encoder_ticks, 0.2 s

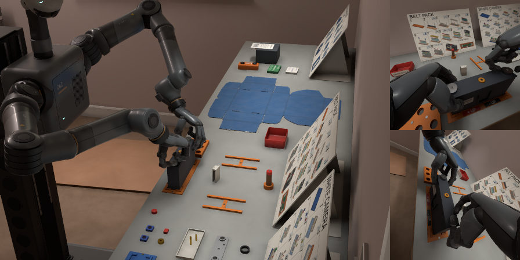R joints 58 76 -63 130 70 -49 23, 513 -104 937, 0 -1 -100, 66 75 -1, 18, tips 17 22 107, 26 70 109, 6 44 75, -13 40 66. L joints 101 71 -110 117 -125 25 -77, 516 49 918, -1 -50 -86, -100 3 -1, 34, tips 16 -19 124, 26 -70 124, 6 -69 124, -14 -43 56. Torso joints 612. Base. Camera 929 -1412 1789, -23 85 -47, 97 24 -3
2706,2915,1335,3530,2847,1486,2312,18,17,22,107,26,70,109,6,44,75,-13,40,66,3202,2856,792,3384,627,2327,1169,34,16,-19,124,26,-70,124,6,-69,124,-14,-43,56,612,0,0,2048

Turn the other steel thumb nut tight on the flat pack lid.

2719,2912,1342,3503,2949,1503,2164,19,17,22,107,26,71,109,6,44,75,-13,40,66,3199,2853,793,3383,623,2327,1171,19,19,-51,114,25,-55,120,6,-53,118,-13,-43,57,612,0,0,2048
